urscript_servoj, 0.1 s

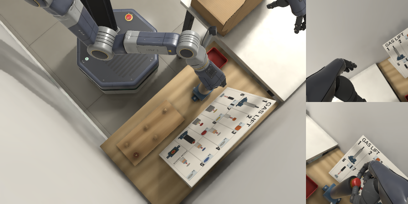R joints -17 34 -17 74 -9 -72 29, 576 16 223, 3 0 -100, 100 9 3, 9, tips 18 30 106, 18 63 108, 6 45 62, -10 42 56, -22 42 51. L joints 3 54 12 81 -2 -98 -14, 618 274 406, 0 0 -100, -100 0 0, 96, tips 15 12 123, 21 -106 124, 4 -106 125, -13 -107 122, -28 -104 102. Torso joints 686. Camera 613 -333 1351, -12 13 -98, 73 68 0
servoj([-0.2951, 0.5862, -0.3000, 1.2900, -0.1487, -1.2550, 0.5086]) # right
rq_move(230) # right
set_thumb([0.018, 0.030, 0.106]) # right
set_index([0.018, 0.063, 0.108]) # right
set_middle([0.006, 0.045, 0.062]) # right
set_ring([-0.010, 0.042, 0.056]) # right
set_little([-0.022, 0.042, 0.051]) # right
servoj([0.0508, 0.9403, 0.2048, 1.4113, -0.0303, -1.7063, -0.2413]) # left
rq_move(0) # left
set_thumb([0.015, 0.012, 0.123]) # left
set_index([0.021, -0.106, 0.124]) # left
set_middle([0.004, -0.106, 0.125]) # left
set_ring([-0.013, -0.107, 0.122]) # left
set_little([-0.028, -0.104, 0.102]) # left
set_torso([0.686])

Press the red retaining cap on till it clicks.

servoj([-0.2971, 0.5937, -0.2997, 1.2936, -0.1478, -1.2742, 0.5046]) # right
rq_move(255) # right
set_thumb([0.019, 0.048, 0.097]) # right
set_index([0.022, 0.044, 0.097]) # right
set_middle([0.006, 0.044, 0.063]) # right
set_ring([-0.011, 0.042, 0.057]) # right
set_little([-0.022, 0.042, 0.050]) # right
servoj([0.0508, 0.9406, 0.2047, 1.4143, -0.0302, -1.7092, -0.2413]) # left
